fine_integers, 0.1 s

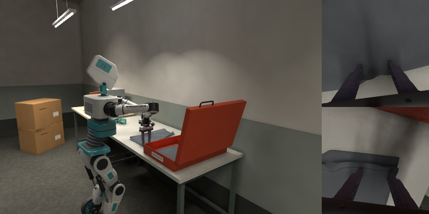R 372 -219 822, 0 0 -100, -100 -4 0, 61. L 532 9 818, 0 -14 -99, -100 4 0, 63. Base. Camera -685 -1692 1512, 63 75 -19, 77 -64 1
37175,-21852,82224,-22696,21718,21,6057,53153,908,81761,21015,-21954,1512,6263,0,0,0

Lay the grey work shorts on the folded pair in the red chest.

37293,-22259,82524,-22703,21721,20,6058,53159,944,81571,21023,-21961,1517,6272,0,0,-3
